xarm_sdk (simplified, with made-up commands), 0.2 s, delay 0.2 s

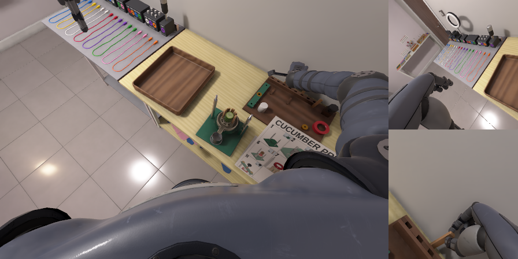R 599 -646 83, 18 -38 -91, 75 -54 37, 0, tips 15 36 125, 16 59 126, 6 44 74, -10 40 66, -21 39 60. L 560 170 524, 1 0 -100, -97 -26 -1, 96, tips 15 12 123, 21 -106 124, 4 -106 125, -13 -107 122, -28 -104 102. Base. Head -12 66. Camera 108 -13 755, 40 -8 -91, -21 -98 0
right.set_servo_cartesian([599.2, -645.6, 82.7, 157.5, 11.2, 49.8])
right.set_gripper_position(0)
right.move_thumb(15.2, 36.4, 124.8)
right.move_index(15.8, 58.5, 126.2)
right.move_middle(6.5, 44.1, 73.8)
right.move_ring(-9.7, 39.7, 65.8)
right.move_little(-21.4, 39.0, 59.7)
left.set_servo_cartesian([560.3, 169.6, 524.5, -179.7, -0.1, -74.9])
left.set_gripper_position(850)
left.move_thumb(15.1, 12.0, 123.1)
left.move_index(21.1, -105.7, 124.2)
left.move_middle(4.0, -106.2, 125.3)
left.move_ring(-12.5, -106.9, 121.5)
left.move_little(-28.1, -104.4, 102.2)
base.move(0.0, 0.0, 0.0)
head.move(-12.0, 66.1)

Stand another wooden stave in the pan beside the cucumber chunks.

right.set_servo_cartesian([598.5, -645.3, 94.3, 157.5, 11.2, 49.8])
right.move_thumb(16.2, 48.2, 120.6)
right.move_index(18.2, 46.0, 121.7)
right.move_middle(6.5, 44.1, 70.8)
right.move_ring(-9.7, 39.7, 62.8)
right.move_little(-20.4, 39.0, 56.7)
left.set_servo_cartesian([560.3, 169.7, 524.5, -179.7, -0.1, -74.9])
